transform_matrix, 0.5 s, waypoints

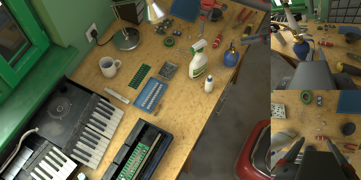R 679 -181 181, 0 0 -100, 0 -100 0, 80. L 485 -230 90, 83 39 -39, 43 -90 1, 17. Camera 269 875 1527, 34 -36 -87, -85 -52 -12
right matrix: 1.000 -0.001 -0.002 0.679 -0.001 -1.000 0.001 -0.181 -0.002 -0.001 -1.000 0.181; gripper: 0.080
left matrix: 0.354 0.428 0.831 0.485 0.173 -0.904 0.392 -0.230 0.919 0.005 -0.394 0.090; gripper: 0.017

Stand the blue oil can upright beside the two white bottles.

right matrix: 1.000 -0.001 -0.001 0.679 -0.001 -1.000 0.000 -0.181 -0.001 0.000 -1.000 0.181
left matrix: 0.352 0.421 0.836 0.547 0.159 -0.907 0.390 -0.198 0.922 -0.004 -0.386 0.060
